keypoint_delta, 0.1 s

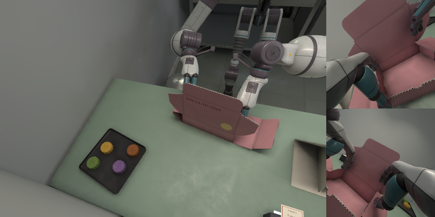R 30 650 495, -9 80 -59, -16 -60 -79, 54, tips 21 21 153, 30 96 154, 5 96 154. L 218 695 417, -4 99 -9, 42 10 90, 114, tips 21 11 153, 30 -121 155, 6 -125 153. Base. Camera 1654, -11 82 56, 99 14 0

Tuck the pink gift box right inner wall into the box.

R467503513526500495552491489t500500500i500500500m500500500 L499508496497496495509508521t500498501i500500500m500505502 B500500500
